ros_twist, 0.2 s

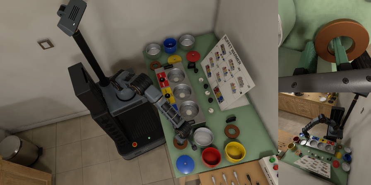R 268 -488 908, 0 1 -100, -94 -34 0, 32. Base. Camera 68 -844 2240, 5 51 -86, 91 -38 -17

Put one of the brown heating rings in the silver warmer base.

twist: {linear: {x: 0.064, y: 0.068, z: 0.218}, angular: {x: 0.00, y: 0.00, z: 0.00}}
gripper: {position: 0.000}
cmd_vel: {linear: {x: 0.000, y: 0.000}, angular: {z: 0.00}}
